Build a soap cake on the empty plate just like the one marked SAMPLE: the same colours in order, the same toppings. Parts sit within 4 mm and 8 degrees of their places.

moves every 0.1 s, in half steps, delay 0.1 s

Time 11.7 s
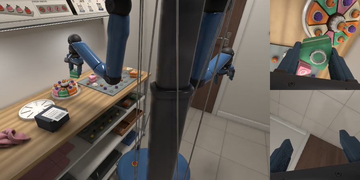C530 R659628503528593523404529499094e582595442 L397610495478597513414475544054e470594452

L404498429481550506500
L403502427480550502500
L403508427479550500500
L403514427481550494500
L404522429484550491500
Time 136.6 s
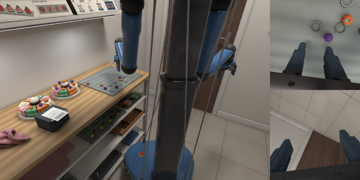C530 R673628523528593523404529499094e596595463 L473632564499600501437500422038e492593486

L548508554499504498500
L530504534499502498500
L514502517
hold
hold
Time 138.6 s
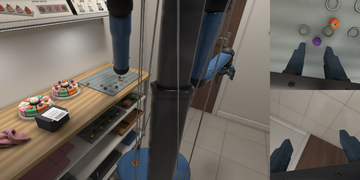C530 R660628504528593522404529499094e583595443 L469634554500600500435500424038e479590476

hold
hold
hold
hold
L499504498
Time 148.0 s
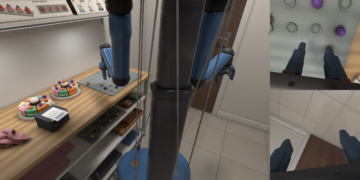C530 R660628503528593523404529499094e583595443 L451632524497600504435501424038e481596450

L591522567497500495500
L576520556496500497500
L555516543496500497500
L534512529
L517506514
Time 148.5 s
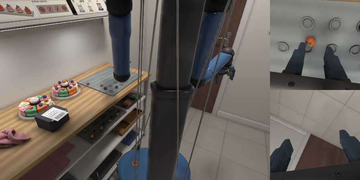C530 R660628503528593523404529499094e583595443 L471637539499600500435499424038e481594461

hold
L500500500
hold
L500502500
L502512499
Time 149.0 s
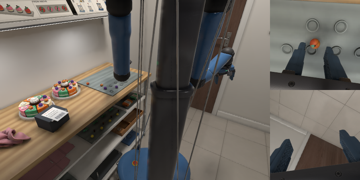C530 R660628503528593523404529499094e583595443 L473638540500600500435500424038e482594462

L505522497
L504528498
L500528500500500500479
L500520500
L500510500
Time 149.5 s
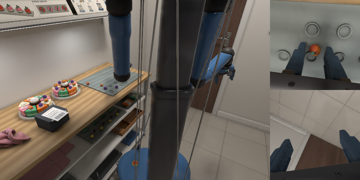C530 R660628503528593523404529499094e583595443 L473644540500600500435500424038e482594461

L500504500
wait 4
L500500500500500500495
hold
hold
L500488500
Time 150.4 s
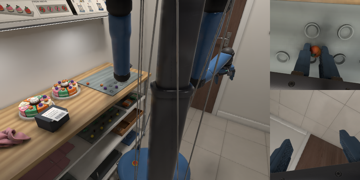C530 R660628503528593523404529499094e583595443 L473645540500600500435500424021e482594461

L497476499
L489472492503500501500
L474470482505500502500
L453468469505500502500
L432468455505500502500
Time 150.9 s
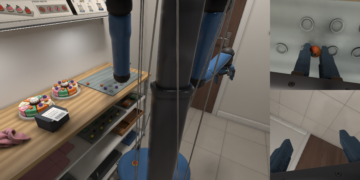C530 R660628503528593523404529499094e583595443 L469639538499600503435502424021e482595459

L413468445504500503500
L402468437503500505500
L398470435503500505500
L398470435503500505500
L398470435501500506500
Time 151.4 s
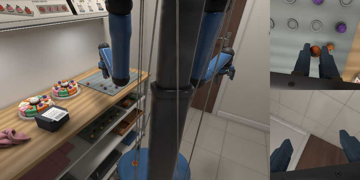C530 R660628503528593523404529499094e583595443 L444630521497600508435504424021e481596450

L396472434500500509500
L396474434498498508500
L396478434498498508500
L397482436
L396486434496500505500
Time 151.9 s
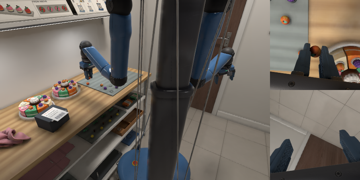C530 R660628503528593523404529499094e583595443 L416623503491599508435501424021e478596450

L396492434
L397496436495500503500
L396496434494500501500
L396498434495500498500
L394500435494500497500
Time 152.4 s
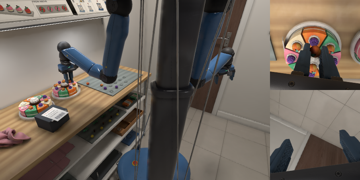C530 R660628503528593523404529499094e583595443 L388621485491599505435498424021e464593454

L394502435494500497500
L396504434495500496500
L397506436497500495500
L408508443497498495500
L421510452497498495500
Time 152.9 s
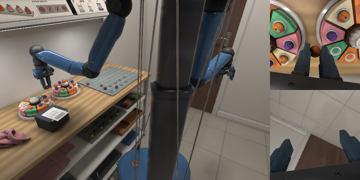C530 R660628503528593523404529499094e583595443 L359622467496600501435498424021e440585453

L445512466497500495500
L463512479
L481508490499500498500
hold
hold
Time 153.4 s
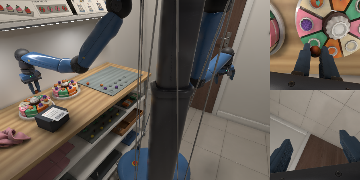C530 R660628503528593523404529499094e583595443 L348625460500600500435500424021e427576451

hold
L502512504
L500526504
L499532503
L498530501
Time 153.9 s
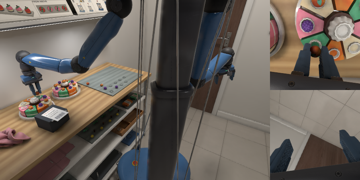C530 R660628503528593523404529499094e583595443 L348629461500600500435500424021e427576452

L500522500501500502500
L500512500501500502510
L502504499500500500508
hold
hold
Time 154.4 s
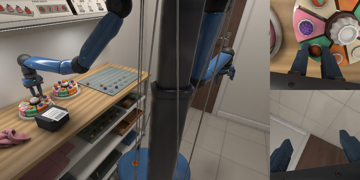C530 R660628503528593523404529499094e583595443 L348633461500600500435500424030e428576451

hold
hold
hold
hold
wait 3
L500474500
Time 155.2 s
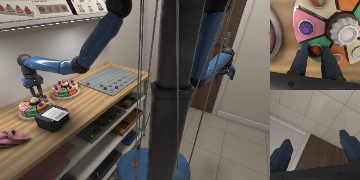C530 R660628503528593523404529499094e583595443 L348633461500600500435500424029e428576451

L503450501
L515450506500500504500
L532464512502500508509
L556476524502500508500
L578484535501500506500
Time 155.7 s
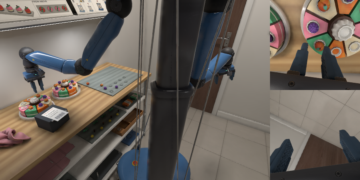C530 R660628503528593523404529499094e583595443 L353623463496600501435498424029e432579452

L599490544501500506500
L611496549503500505500
L617502552505500504500
L619504551504500503500
L619508551504500503500
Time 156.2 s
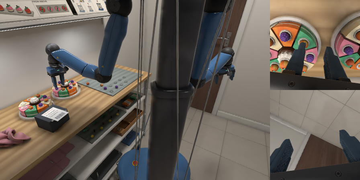C530 R660628503528593523404529499094e583595443 L382621476490599503435496424038e456591452

L619512551504500500500
L619516551
L620518553503500494500
L620522553502502492500
L619524551501502493500
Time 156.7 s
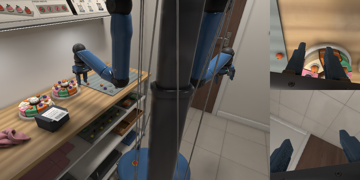C530 R660628503528593523404529499094e583595443 L415625490491599506435498424038e481596447

L619528551501500493500
L619530551500500491500
L619530551497500490500
L617528552498500492500
L606528547496500493500
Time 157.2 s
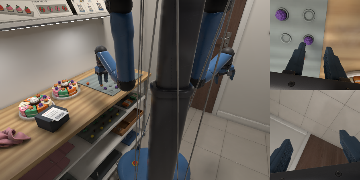C530 R660628503528593523404529499094e583595443 L447632504496600503435500424038e489595437

L589526538
L564522529497500495500
L542516518
L521510509499500498500
L506504503499500498500
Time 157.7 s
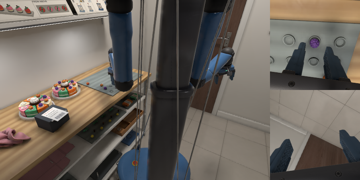C530 R660628503528593523404529499094e583595443 L466638512499600500435500424038e486595436

hold
hold
hold
hold
L501512497
L500524496
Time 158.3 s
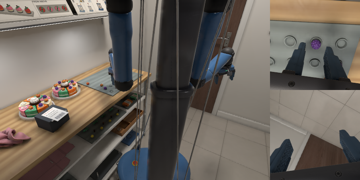C530 R660628503528593523404529499094e583595443 L466638512500600500435500424038e486595436

L501528497
L500528500500500500479
L500520500
L500510500
L500504500
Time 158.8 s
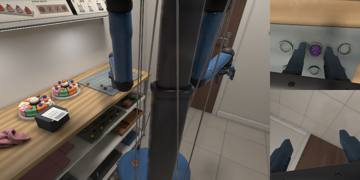C530 R660628503528593523404529499094e583595443 L466645512500600500435500424038e486595435

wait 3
L500500500500500500495
hold
hold
L500486500
L499470498
L486460492504500503500
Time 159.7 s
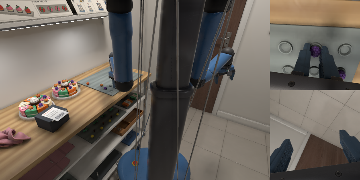C530 R660628503528593523404529499094e583595443 L466644512500600500435500424021e486595435

L469456485506500503500
L447458474506500503500
L424460466505500504500
L404464457505500504500
L389466451504500507500
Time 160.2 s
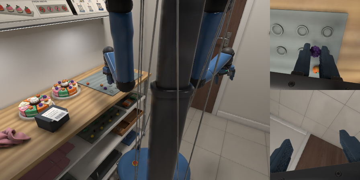C530 R660628503528593523404529499094e583595443 L455633506498600505435503424021e489595434

L385468449500500509500
L385470449499498510500
L383474448499498510500
L383476448499500510500
L383480448498500508500
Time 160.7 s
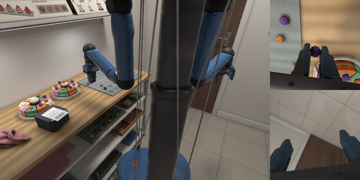C530 R660628503528593523404529499094e583595443 L424624492492599508435500424021e487596442

L383484448497500506500
L383488448496500505500
L383490448495500503500
L383492448494498501500
L383494448495498498500
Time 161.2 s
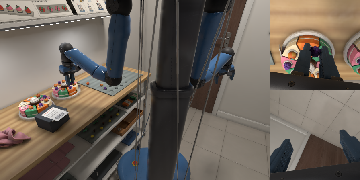C530 R660628503528593523404529499094e583595443 L392620478488599505435496424021e468594450

L383496448495500496500
L381498449496500493500
L381502449496500493500
L385504449497500495500
L397508454497500495500
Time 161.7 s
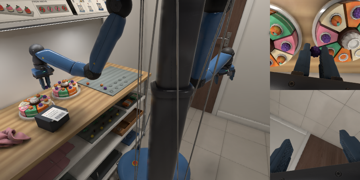C530 R660628503528593523404529499094e583595443 L360620463494600501435497424021e440584451

L413512461499500494500
L436520474499500494500
L457524485
L481516494499500498500
L495504498
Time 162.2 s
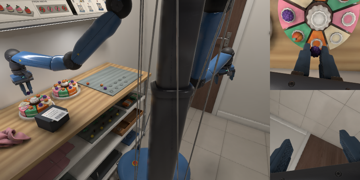C530 R660628503528593523404529499094e583595443 L339625454500600500435500424021e419569449

hold
hold
L499512503
L500524504
L499530503
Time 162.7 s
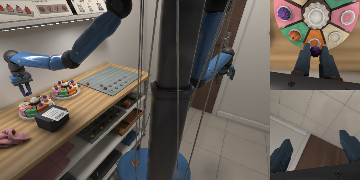C530 R660628503528593523404529499094e583595443 L338626454500600500435500424021e418568449

L500530500
L500520500
L500510500501500502510
L500504500500500500508
L500502500500500500500
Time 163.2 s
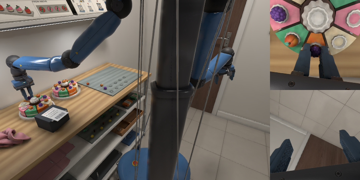C530 R660628503528593523404529499094e583595443 L338633454500600500435500424021e418568449

L500500500
hold
hold
hold
hold
L500474500
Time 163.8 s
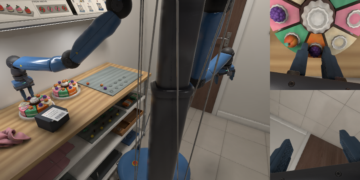C530 R660628503528593523404529499094e583595443 L338633454500600500435500424029e418568449

L501450502
L510448510499500503500
L523460522500498504509
L539470538500496504500
L552476554500496504500
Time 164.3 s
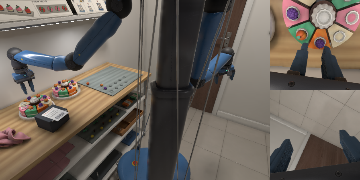C530 R660628503528593523404529499094e583595443 L342622457497600500436498423029e421571450

L567482568502496504500
L577486579502496504500
L581490581502494504500
L581492581504494503500
L581496581505494502500
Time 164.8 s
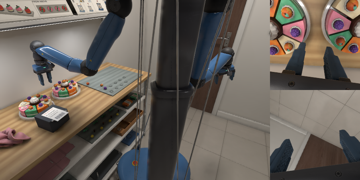C530 R660628503528593523404529499094e583595443 L361617477492600501440497420038e437582456

L581498581504494500500
L581500581504494500500
L582502583504496500500
L581506581504496500500
L581508581504494498500
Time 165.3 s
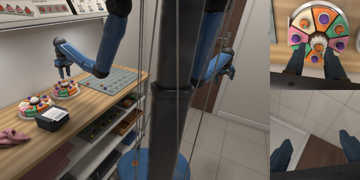C530 R660628503528593523404529499094e583595443 L383617500491599505444499417038e452589461

L581514581503494496500
L578518580502494495500
L571520571499496494500
L560520560498496492500
L542518543494496489500
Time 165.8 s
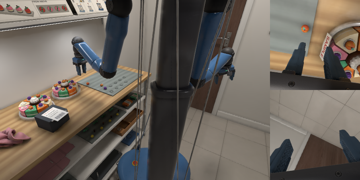C530 R660628503528593523404529499094e583595443 L404622521494600504448501415038e461591465

L526514527492498490500
L512508514494500494500
hold
hold
hold
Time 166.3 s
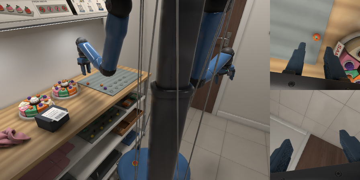C530 R660628503528593523404529499094e583595443 L409624526500600500449500414038e461589470

L498512496
L494528494
L495542496
L497552499
L500558500
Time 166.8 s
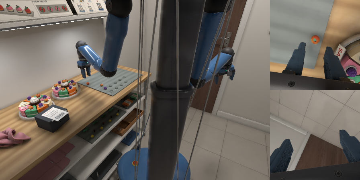C530 R660628503528593523404529499094e583595443 L408631525500600500449500414038e462590468

L502556499
L500546500
L500534500502500499479
L500522500
L499512498
